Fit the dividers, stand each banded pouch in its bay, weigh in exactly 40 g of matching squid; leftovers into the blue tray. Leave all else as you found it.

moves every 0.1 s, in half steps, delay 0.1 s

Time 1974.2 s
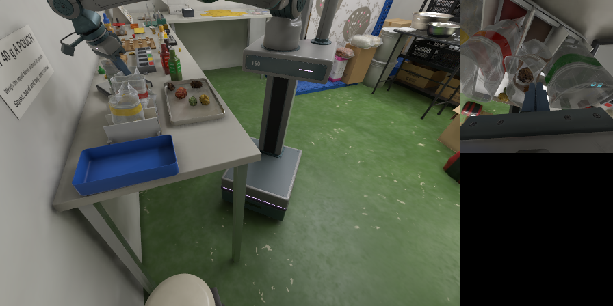C541 R416568425524593530421500561001e488503424

hold
hold
hold
hold
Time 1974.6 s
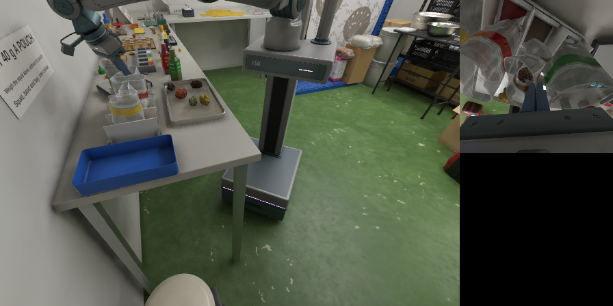C541 R416568425524593530421500561001e488503424

hold
hold
hold
hold
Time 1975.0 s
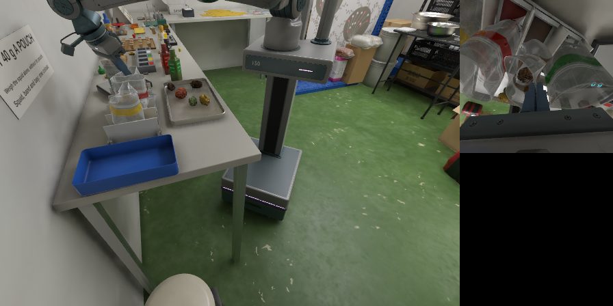C541 R416568425524593530421500561001e488503424

hold
hold
hold
hold
